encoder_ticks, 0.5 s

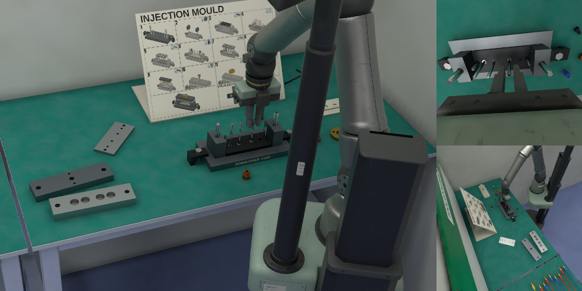R joints -36 18 1 121 -1 40 9, 376 251 95, 1 0 -100, 48 -88 0, 14. Torso joints 470. Base. Camera -1151 245 1173, 79 5 -61, 11 -99 7
1638,2257,2059,3428,2041,2501,2145,14,470,0,0,2048

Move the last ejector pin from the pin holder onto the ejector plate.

1665,2218,2054,3396,2045,2573,2111,14,470,0,0,2048
